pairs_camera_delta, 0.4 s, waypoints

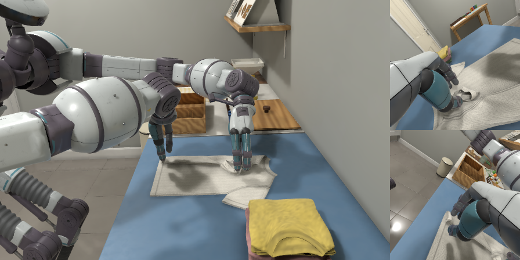R -97 63 986, 4 90 43, 3 -43 90, 25, tips 21 36 153, 30 81 155, 6 81 154. L 129 93 941, 3 99 13, 4 -13 99, 31, tips 21 -32 153, 30 -84 154, 6 -83 154. Base. Camera 479, -5 -93 -37

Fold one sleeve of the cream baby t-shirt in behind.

R: position x=-1 y=-17 z=-8 rotation rx=+1.2 ry=+0.0 rz=-0.1 grip=-1 thumb thumb_x=+0 thumb_y=+0 thumb_z=+0 index index_x=+0 index_y=-1 index_z=+0 middle middle_x=+0 middle_y=+0 middle_z=-1 | L: position x=-18 y=+14 z=-32 rotation rx=-0.1 ry=+0.0 rz=+0.0 grip=+1 index index_x=+0 index_y=-1 index_z=+0 middle middle_x=+0 middle_y=+0 middle_z=+0 | base forward=+0 left=+0 turn_left=+0.0
